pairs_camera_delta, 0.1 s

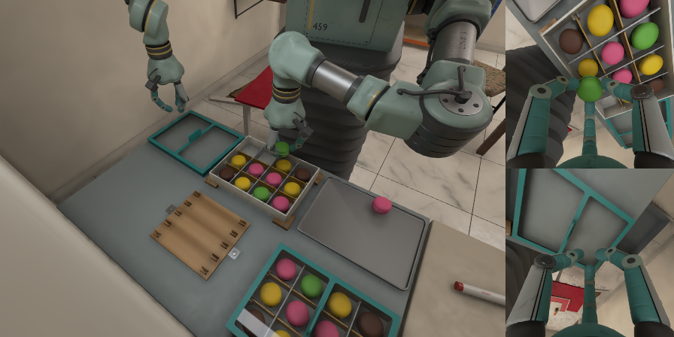R -225 -183 743, 2 66 75, -80 -44 41, 21, tips 0 -19 147, 16 9 146, -16 9 147. L 76 -59 667, 2 66 75, -57 63 -53, 38, tips 0 27 146, 24 -13 147, -23 -13 146. Base. Camera 553, -2 -66 -75

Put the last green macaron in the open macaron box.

R: position x=+0 y=+0 z=+0 grip=+1 thumb thumb_x=+0 thumb_y=+0 thumb_z=+0 index index_x=+0 index_y=+0 index_z=+0 middle middle_x=+0 middle_y=+0 middle_z=+0 | L: position x=-33 y=-1 z=+31 rotation rx=+0.0 ry=-0.2 rz=+0.2 grip=-15 thumb thumb_x=+0 thumb_y=-3 thumb_z=-1 index index_x=-5 index_y=+2 index_z=-2 middle middle_x=+4 middle_y=+2 middle_z=-1 | base forward=+0 left=+0 turn_left=+0.0
